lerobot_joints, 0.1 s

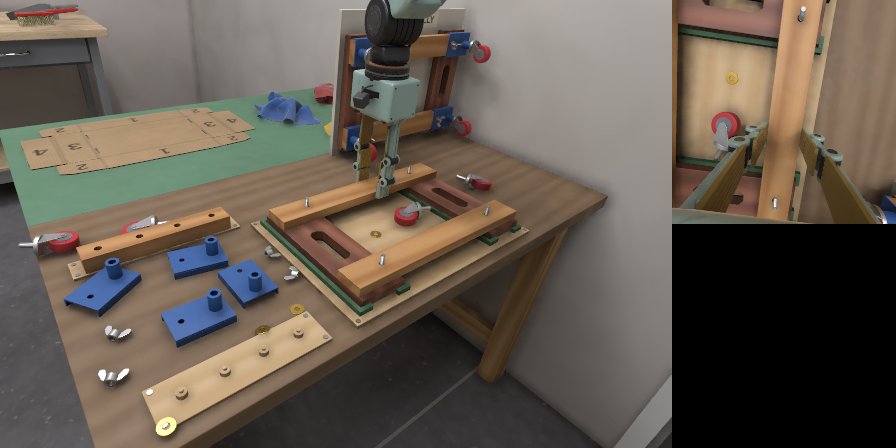R joints 13 61 73 0 47 78, 969 -210 862, 0 0 -100, 100 0 0, 57. Torso joints 180. Base. Camera 358 417 1297, 64 -55 -54, -62 -78 7
{"j1.pos": 12.6, "j2.pos": 60.5, "j3.pos": 72.6, "j4.pos": -0.2, "j5.pos": 46.8, "j6.pos": 77.6, "grip.pos": 32, "t1.pos": 180.1, "forward.pos": 0.0, "left.pos": 0.0, "turn_left.pos": 0.0}

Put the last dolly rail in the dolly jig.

{"j1.pos": 12.6, "j2.pos": 60.5, "j3.pos": 72.7, "j4.pos": -0.1, "j5.pos": 46.6, "j6.pos": 77.5, "grip.pos": 43, "t1.pos": 180.1, "forward.pos": 0.0, "left.pos": -0.1, "turn_left.pos": 0.0}
